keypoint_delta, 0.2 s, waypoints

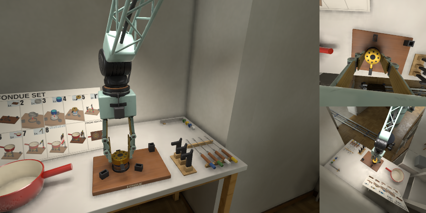R -140 397 561, 0 100 0, 94 0 33, 62. Camera 1200, 1 34 94, 100 -3 0

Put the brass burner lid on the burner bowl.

R500506500509500503491500497
